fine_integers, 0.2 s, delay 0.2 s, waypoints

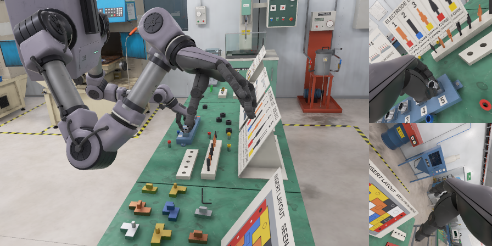R 482 -506 468, 2 -57 -82, 96 -23 19, 96, tips 15 -12 123, 26 105 124, 5 106 125, -16 106 122, -40 102 103. L 378 366 67, 3 -1 -100, -99 14 -3, 15, tips 15 -31 124, 22 -62 125, 5 -60 125, -12 -43 56, -28 -40 51. Base. Camera 444 -1020 666, -5 93 -38, 100 3 -6
48249,-50570,46813,20834,15490,-4618,9600,1503,-1196,12309,2592,10541,12444,500,10617,12530,-1610,10617,12175,-3972,10201,10319,37798,36599,6710,-20447,23625,-387,1514,1460,-3092,12371,2179,-6203,12518,500,-6009,12494,-1175,-4254,5567,-2778,-4033,5095,0,0,0

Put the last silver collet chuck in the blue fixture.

48269,-50553,46785,20835,15490,-4616,9600,1500,-1194,12310,2592,10539,12445,500,10616,12531,-1610,10615,12175,-3972,10200,10320,37764,36538,6146,-20440,23620,-390,41,1692,-4986,11701,2081,-5081,12133,500,-5119,12084,-1164,-4258,5559,-2747,-4001,5115,11,-57,0
